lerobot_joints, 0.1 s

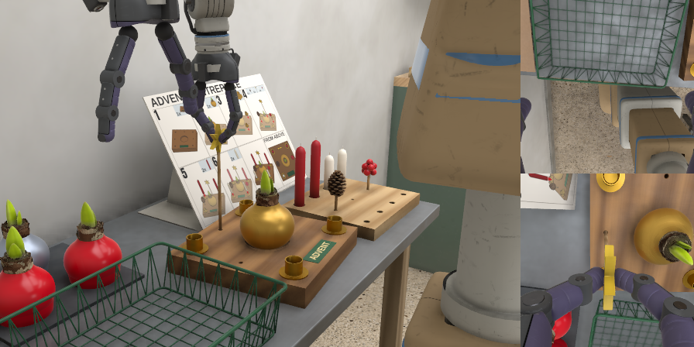R joints 101 -2 -127 47 -69 33 -38, 501 -168 222, -2 -2 -100, -100 0 2, 2, tips 0 -8 145, 0 10 146. L joints 125 19 -114 106 -69 28 -95, 372 173 337, 0 0 -100, 0 -100 0, 126, tips 0 75 146, 0 -74 147. Torso joints 619. Base. Camera -11 650 464, 44 -84 -31, -89 -46 0
{"right_j1.pos": 100.6, "right_j2.pos": -2.3, "right_j3.pos": -127.4, "right_j4.pos": 47.4, "right_j5.pos": -69.1, "right_j6.pos": 32.8, "right_j7.pos": -38.2, "right_grip.pos": 2, "right_thumb_x.pos": 0.0, "right_thumb_y.pos": -8.4, "right_thumb_z.pos": 145.3, "right_index_x.pos": 0.0, "right_index_y.pos": 10.2, "right_index_z.pos": 146.0, "left_j1.pos": 124.9, "left_j2.pos": 18.8, "left_j3.pos": -114.2, "left_j4.pos": 106.2, "left_j5.pos": -69.2, "left_j6.pos": 27.9, "left_j7.pos": -94.5, "left_grip.pos": 100, "left_thumb_x.pos": 0.0, "left_thumb_y.pos": 74.6, "left_thumb_z.pos": 146.0, "left_index_x.pos": 0.0, "left_index_y.pos": -74.0, "left_index_z.pos": 146.6, "t1.pos": 619.4, "forward.pos": 0.0, "left.pos": 0.0, "turn_left.pos": 0.0}

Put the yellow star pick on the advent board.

{"right_j1.pos": 99.7, "right_j2.pos": -2.4, "right_j3.pos": -127.6, "right_j4.pos": 47.1, "right_j5.pos": -68.6, "right_j6.pos": 32.3, "right_j7.pos": -38.0, "right_grip.pos": 0, "right_thumb_x.pos": 0.0, "right_thumb_y.pos": 6.3, "right_thumb_z.pos": 138.3, "right_index_x.pos": 0.0, "right_index_y.pos": -12.6, "right_index_z.pos": 133.9, "left_j1.pos": 124.9, "left_j2.pos": 18.8, "left_j3.pos": -114.2, "left_j4.pos": 106.1, "left_j5.pos": -69.2, "left_j6.pos": 28.0, "left_j7.pos": -94.5, "left_grip.pos": 100, "left_thumb_x.pos": 0.0, "left_thumb_y.pos": 74.6, "left_thumb_z.pos": 146.0, "left_index_x.pos": 0.0, "left_index_y.pos": -74.0, "left_index_z.pos": 146.6, "t1.pos": 619.4, "forward.pos": 0.0, "left.pos": 0.0, "turn_left.pos": 0.0}
